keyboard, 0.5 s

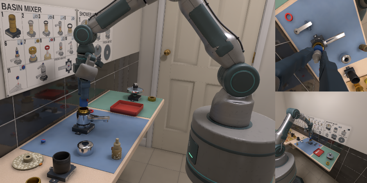R -200 311 890, -2 100 -1, 47 0 -88, 22. Base. Camera 472, 2 30 95, 100 -7 0

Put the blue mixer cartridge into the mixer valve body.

> d1 f7 w1 q4 x6
